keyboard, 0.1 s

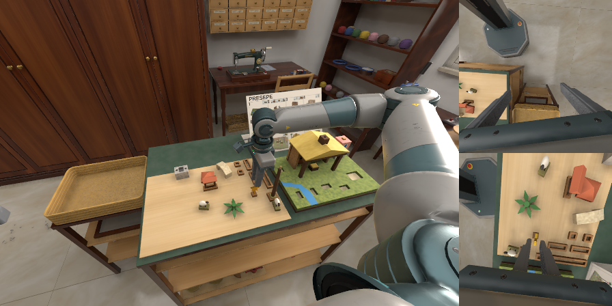R 104 544 453, 1 100 0, -26 0 97, 22. L -468 297 135, 0 100 0, -89 0 -45, 128. Base. Head -27 41. Camera 1446, 0 66 75, 100 0 0

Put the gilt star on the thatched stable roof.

R> f9
